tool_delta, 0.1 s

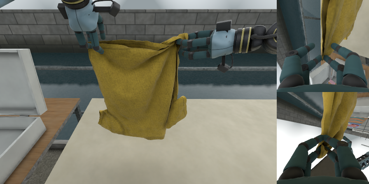R 142 94 431, -80 21 57, -52 23 -82, 0, tips 19 -3 131, 19 6 133, -19 8 134, -19 -6 132. L -134 84 431, 0 79 62, 0 62 -79, 39, tips 19 28 131, 19 -28 131, -19 -8 130, -19 9 130. Base. Head 0 32. Camera 615, 0 53 85, 100 0 0

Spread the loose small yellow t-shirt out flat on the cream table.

R499504500499500523501t500522486i500464474m500462473r500536475 L500500500500500500501t500500500i500500500m500510495r500489495
